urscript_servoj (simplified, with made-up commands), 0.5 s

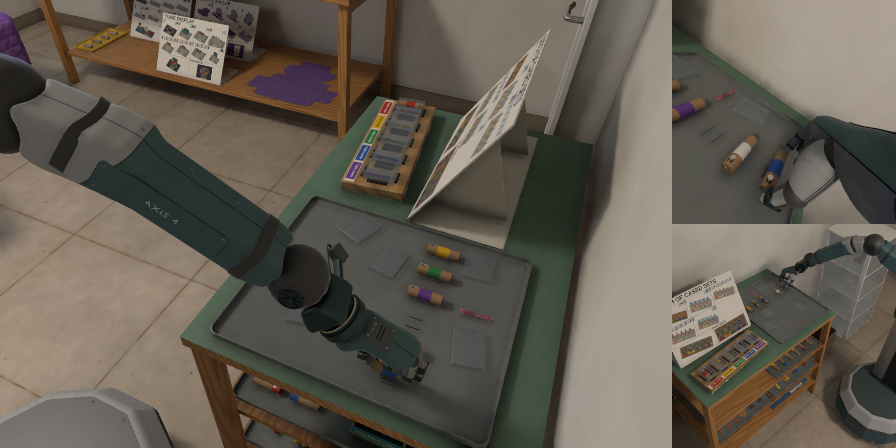R joints 75 62 67 12 18, 272 -708 39, 19 0 -98, 1 -100 0, 36, tips 15 11 125, 15 82 126, 6 43 70. Torso joints 627. Base. Camera -128 -807 694, 66 31 -68, 43 -90 0
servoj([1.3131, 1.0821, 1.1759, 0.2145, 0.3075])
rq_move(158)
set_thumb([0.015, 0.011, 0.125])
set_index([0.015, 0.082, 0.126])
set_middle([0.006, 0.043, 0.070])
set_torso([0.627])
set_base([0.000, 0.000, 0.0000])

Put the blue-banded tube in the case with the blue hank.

servoj([1.2929, 0.9955, 1.1365, 0.5084, -0.0795])
rq_move(196)
set_thumb([0.016, 0.017, 0.124])
set_index([0.015, 0.075, 0.125])
set_middle([0.006, 0.043, 0.065])
set_base([0.000, 0.000, 0.0006])
